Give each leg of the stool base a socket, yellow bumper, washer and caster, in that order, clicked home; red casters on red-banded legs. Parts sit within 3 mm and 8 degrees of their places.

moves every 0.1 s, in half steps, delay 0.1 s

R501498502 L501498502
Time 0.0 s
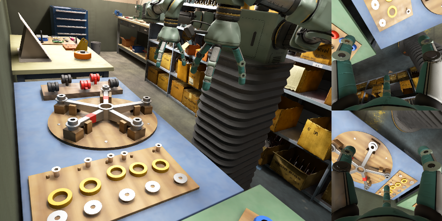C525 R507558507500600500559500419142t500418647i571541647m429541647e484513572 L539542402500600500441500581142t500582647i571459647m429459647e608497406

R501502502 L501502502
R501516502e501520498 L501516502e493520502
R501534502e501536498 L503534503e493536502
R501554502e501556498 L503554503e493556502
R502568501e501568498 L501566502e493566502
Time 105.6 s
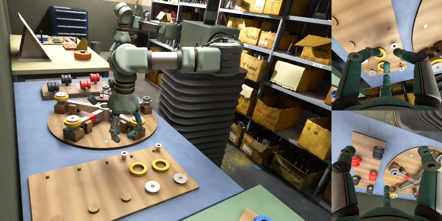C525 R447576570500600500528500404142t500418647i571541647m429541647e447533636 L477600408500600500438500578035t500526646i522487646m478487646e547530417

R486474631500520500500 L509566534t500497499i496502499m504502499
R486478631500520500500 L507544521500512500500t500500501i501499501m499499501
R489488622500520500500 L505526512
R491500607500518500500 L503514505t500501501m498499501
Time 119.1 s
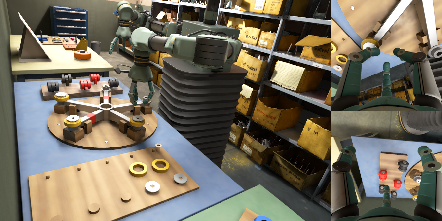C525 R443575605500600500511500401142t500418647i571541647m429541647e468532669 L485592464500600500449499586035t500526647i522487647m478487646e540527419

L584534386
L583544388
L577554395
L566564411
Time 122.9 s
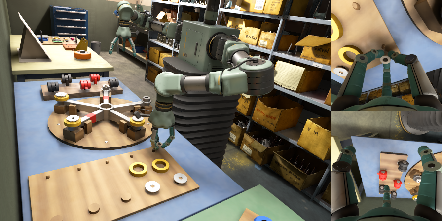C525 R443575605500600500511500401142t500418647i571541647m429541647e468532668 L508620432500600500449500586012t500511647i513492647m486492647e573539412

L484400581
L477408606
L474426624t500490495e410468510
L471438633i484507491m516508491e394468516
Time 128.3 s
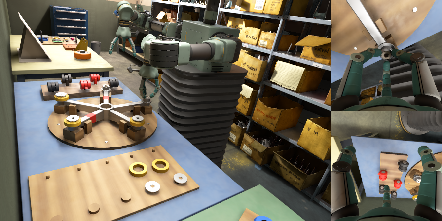C525 R443575605500600500511500401142t500418647i571541647m429541647e468532669 L489603513500600500449500586026t500520647i518490647m481489647e504538445

L505490495t500495500i495503500m505503500
Lt500495500m505503500
Lt500495500i496503500m505503500
Lt500495500i495503500m505503500
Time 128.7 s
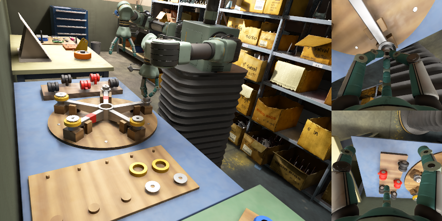C525 R443575605500600500511500401142t500418647i571541647m429541647e468532669 L490602513500600500449500586013t500514647i513492647m487493647e505537444

L502502499t500495500i495503500m505503500
L502506499t500495500i495503500m506503499
L502512499t500495500i495503499m506503499
L502516499m503502499
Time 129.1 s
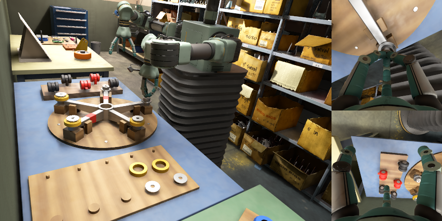C525 R443575605500600500511500401142t500418647i571541647m429541647e468532669 L490602513500600500449500586001t500508647i508496647m493496647e505537444

L502522499t500495497i493504496m507504496
L502530499t500490494i487508492m513508492
L502534499t500486492i482511488m518511488
L503536497t500487493i483510489
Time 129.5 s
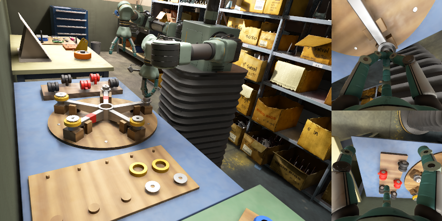C525 R444575605500600500511500401142t500418647i571541647m429541647e468532668 L489603513499600500449499586000t500506646i506496646m495496646e505538444

hold
hold
hold
L504514495
L505494491t500488494i484510490m516510490
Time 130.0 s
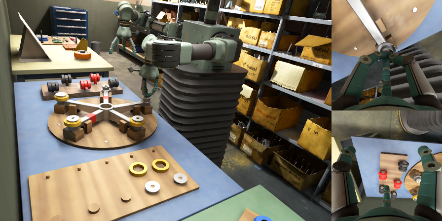C525 R444575605500600500511500401142t500418647i571541647m429541647e467532668 L489603513499600500449499586000t500506646i506496646m495496646e505538444

L509472474t500500498i495503496m505504496
L514454448t500521501i516491501m484491501
L522446413t500533501i530483501m470483501
L530454386t500531501i530482501m469482501
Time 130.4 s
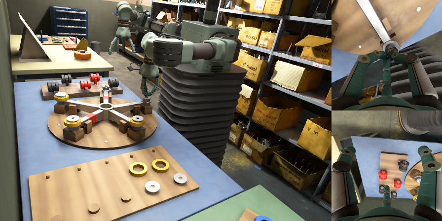C525 R443575605500600500511500401142t500418647i571541647m429541647e468532668 L490599508500600500449500586013t500517646i512494646m489494646e507535442

L533468366t500519500i520488500m479488500
L533480358
L532490355
L532498355
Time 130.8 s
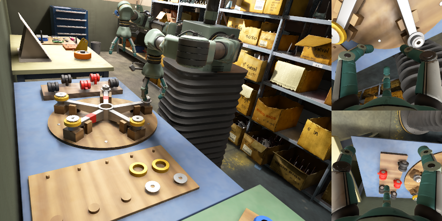C525 R444575605500600500511500401142t500418647i571541647m429541647e468532669 L495594487500600501449499586069t500543647i537479647m463479647e525530427

L532502355
L532506355
L531510357
L531514357
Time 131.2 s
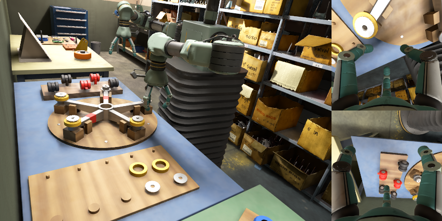C525 R443575605500600500511500401142t500418647i571541647m429541647e468532669 L500595463500600501448499586070t500543647i538478647m462478647e548529416

L531518357
L531522357
L531528359
L530534361
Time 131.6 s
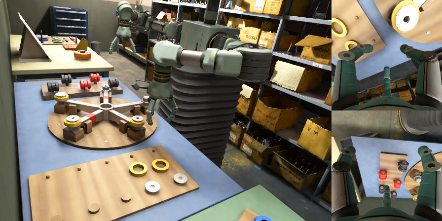C525 R443575605500600500511500401142t500418647i571541647m429541647e468532669 L504598440500600501448499586070t500543647i538478647m462478647e567531413

L532542364
L530550369
L527558389
L521562410
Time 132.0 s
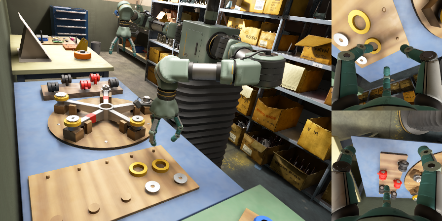C525 R444575605500600500511500401142t500418647i571541647m429541647e468532669 L509605418500600501448499586070t500543647i538478647m462478647e578534412

L514554442
L509542467
L504526487
L501516496
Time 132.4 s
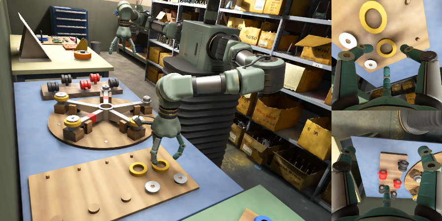C525 R443575604500600500511500401142t500418647i571541647m429541647e468532669 L511614408500600501449500586070t500543647i538478647m462478647e579537412

hold
L501502502
hold
hold
hold
